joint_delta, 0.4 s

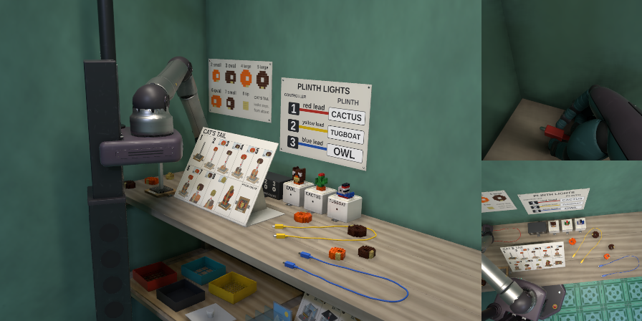R joints -64 76 -10 77 -6 -19 61, 398 571 15, -18 47 -87, 93 36 0, 6, tips 16 31 124, 16 61 125, 6 43 74, -10 40 66, -22 39 60. Torso joints 792. Base. Camera -136 -1596 602, 29 93 -24, 95 -30 0

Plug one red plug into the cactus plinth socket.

R500501499499501500500494t500507499i501492499m500500500r500500501l501500499 B500500500
